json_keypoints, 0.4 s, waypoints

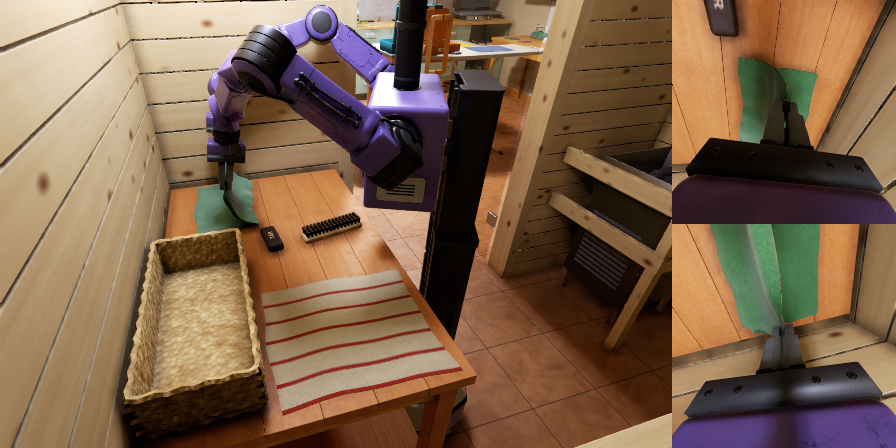R 610 -139 933, 14 7 -99, 90 41 16, 5. L 514 70 933, 15 8 -99, 89 41 17, 8. Base. Camera 69 966 1418, 13 -83 -54, -99 -15 0
{"right": {"points": [592.5, -147.3, 1051.2, 598.5, -143.9, 930.7, 620.8, -133.6, 934.7]}, "left": {"points": [495.7, 61.4, 1051.8, 526.3, 76.3, 935.8, 501.3, 64.7, 931.1]}, "base": [0.0, 0.0, 0.000]}

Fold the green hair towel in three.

{"right": {"points": [634.8, -128.1, 974.5, 649.4, -120.3, 855.0, 670.9, -110.5, 860.8]}, "left": {"points": [538.2, 81.6, 975.9, 576.1, 99.7, 862.6, 551.4, 88.2, 856.0]}}
